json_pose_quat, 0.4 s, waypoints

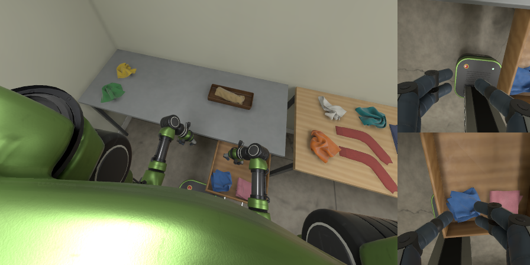R 349 -109 942, 0 0 -100, 1 -100 0, 30, tips 0 -24 146, 12 23 147, -12 23 147. L 366 182 952, 0 0 -100, 1 -100 0, 31, tips 0 24 146, 12 -24 147, -12 -24 147. Base. Head 18 66. Camera 89 17 1804, 39 13 -91, 30 -95 0
{"right": {"position": [0.349, -0.109, 0.942], "rotation": [0.001, -1.000, -0.007, 0.000], "gripper": 0.030, "thumb": [0.000, -0.024, 0.146], "index": [0.012, 0.023, 0.147], "middle": [-0.012, 0.023, 0.147]}, "left": {"position": [0.366, 0.182, 0.952], "rotation": [0.000, 1.000, 0.005, -0.001], "gripper": 0.031, "thumb": [0.000, 0.024, 0.146], "index": [0.012, -0.024, 0.147], "middle": [-0.012, -0.024, 0.147]}, "base": [0.000, 0.000, 0.000], "head": [0.310, 1.145]}

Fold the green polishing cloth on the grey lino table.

{"right": {"thumb": [0.000, -0.024, 0.145]}, "left": {"thumb": [0.000, 0.025, 0.146], "index": [0.012, -0.025, 0.146]}, "base": [0.018, 0.111, 0.000]}
